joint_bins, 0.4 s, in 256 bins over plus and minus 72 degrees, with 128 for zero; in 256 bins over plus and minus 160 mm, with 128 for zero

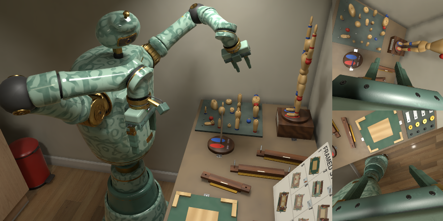R joints 6 127 26 131 164 -99 77, 298 -288 407, 0 0 -100, 0 -100 0, 110. L joints 139 46 -117 109 -129 116 -61, 493 304 399, 32 39 -86, 91 14 40, 40. Torso joints 356. Base. Camera 665 -896 953, -36 76 -54, 92 38 -7

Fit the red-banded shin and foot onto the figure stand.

128 128 128 128 128 128 128 255 105 123 122 111 128 119 131 93 128 128 128 128
